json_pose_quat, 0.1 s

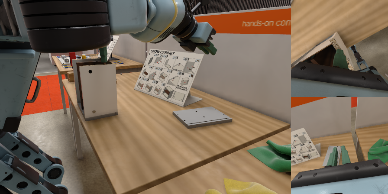R 592 -391 1082, 86 8 -50, 9 -100 0, 14. L 345 -48 1024, 2 -2 -100, -71 -71 0, 0. Base. Camera 118 -834 1139, 45 83 -33, 88 -48 1
{"right": {"position": [0.592, -0.391, 1.082], "rotation": [0.022, -0.866, -0.041, -0.499], "gripper": 0.014}, "left": {"position": [0.345, -0.048, 1.024], "rotation": [0.003, 0.924, -0.382, 0.014], "gripper": 0.000}, "base": [0.000, 0.000, 0.000]}

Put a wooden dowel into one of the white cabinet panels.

{"right": {"position": [0.594, -0.392, 1.082]}, "left": {"position": [0.346, -0.047, 1.015], "rotation": [-0.002, 0.924, -0.382, 0.006], "gripper": 0.020}}
